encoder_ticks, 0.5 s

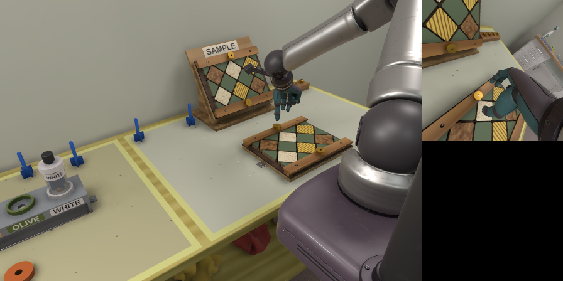R joints 58 59 54 99 -103 60 111, 548 -254 106, 0 -1 -100, 42 -91 1, 60, tips 15 9 125, 24 85 125, 6 85 125, -10 40 63, -21 39 57. Torso joints 724. Base. Camera -134 464 610, 72 -45 -53, -55 -83 -4
2711,2724,2660,3179,871,2729,3310,60,15,9,125,24,85,125,6,85,125,-10,40,63,-21,39,57,724,0,0,2048

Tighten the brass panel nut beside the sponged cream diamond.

2957,2632,2706,3279,971,2334,2711,60,14,9,125,23,84,125,6,85,125,-10,40,66,-21,39,60,725,0,0,2048
